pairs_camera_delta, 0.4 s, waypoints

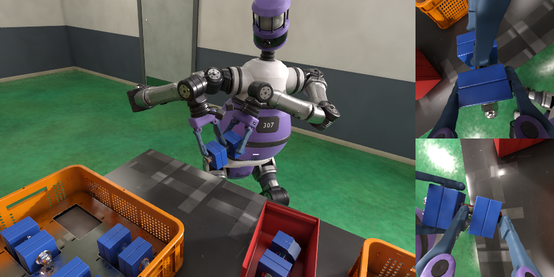R 19 27 837, 33 88 33, -80 45 -40, 62. L 83 21 880, -47 87 14, -58 -42 69, 76. Camera 622, 6 -88 -48

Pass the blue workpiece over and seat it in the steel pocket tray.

R: position x=+0 y=+0 z=+0 rotation rx=+0.0 ry=+0.4 rz=+0.2 grip=-41 | L: position x=+0 y=-2 z=+0 rotation rx=-0.2 ry=-0.1 rz=+0.2 grip=-10
